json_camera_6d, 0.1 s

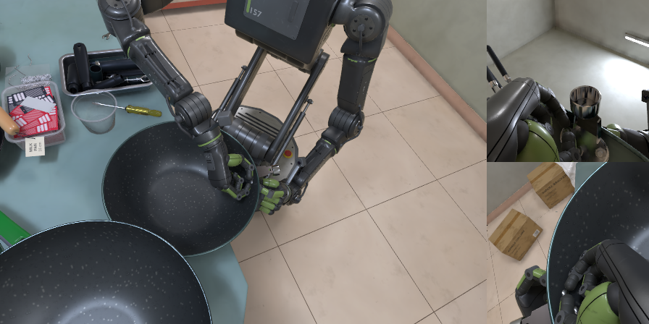R 20 52 773, 76 34 55, -27 94 -20, 0, tips 17 35 105, 19 57 108, 6 44 72, -10 41 64, -21 39 58. L 18 50 769, -81 -32 -48, -36 -36 86, 0, tips 18 -36 105, 19 -57 106, 6 -45 63, -10 -43 56, -22 -42 51. Camera 750, 16 -53 -83
{"right": {"position": [0.020, 0.052, 0.773], "rotation": [0.584, 0.001, -0.812, -0.272, 0.942, -0.195], "gripper": 0.000, "thumb": [0.017, 0.035, 0.105], "index": [0.019, 0.057, 0.108], "middle": [0.006, 0.044, 0.072], "ring": [-0.010, 0.041, 0.064], "little": [-0.021, 0.039, 0.058]}, "left": {"position": [0.018, 0.050, 0.769], "rotation": [0.452, -0.874, -0.177, -0.362, -0.362, 0.859], "gripper": 0.000, "thumb": [0.018, -0.036, 0.105], "index": [0.019, -0.057, 0.106], "middle": [0.006, -0.045, 0.063], "ring": [-0.010, -0.043, 0.056], "little": [-0.022, -0.042, 0.051]}}

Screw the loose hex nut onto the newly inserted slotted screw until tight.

{"right": {"position": [0.025, 0.052, 0.777], "rotation": [0.586, 0.000, -0.810, -0.270, 0.943, -0.195], "gripper": 0.000, "thumb": [0.019, 0.048, 0.100], "index": [0.021, 0.045, 0.101], "middle": [0.006, 0.044, 0.069], "ring": [-0.010, 0.040, 0.061], "little": [-0.020, 0.039, 0.055]}, "left": {"position": [0.014, 0.049, 0.767], "rotation": [0.453, -0.874, -0.176, -0.362, -0.360, 0.860], "gripper": 0.000, "thumb": [0.019, -0.041, 0.103], "index": [0.019, -0.053, 0.105], "middle": [0.006, -0.045, 0.063], "ring": [-0.011, -0.043, 0.056], "little": [-0.022, -0.042, 0.052]}}
